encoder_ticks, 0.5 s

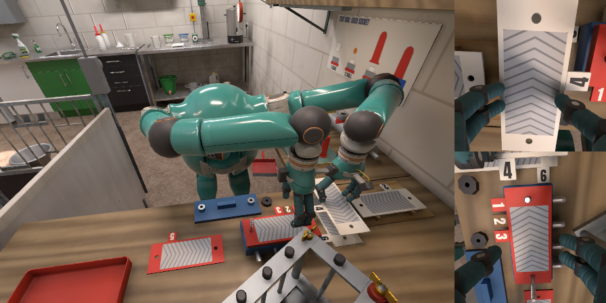R joints 139 18 -75 61 -73 99 -105, 488 139 123, 0 0 -100, 100 -1 0, 68, tips 0 -43 145, 12 42 146, -12 42 147. L joints 132 95 -89 118 -70 90 -40, 440 295 75, -1 1 -100, -1 -100 -1, 58, tips 0 38 145, 12 -38 147, -12 -38 147. Torso joints 355. Base. Camera 797 -46 552, -80 8 -60, 13 99 -5
3630,2254,1198,2740,1213,3171,857,68,0,-43,145,12,42,146,-12,42,147,3555,3125,1032,3393,1247,3076,1595,58,0,38,145,12,-38,147,-12,-38,147,355,0,0,2048

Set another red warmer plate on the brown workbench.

3599,2285,1190,2808,1197,3141,880,68,0,-43,145,12,42,147,-12,42,146,3539,3124,1030,3401,1232,3060,1604,44,0,4,134,12,-12,141,-12,-12,141,355,0,0,2048
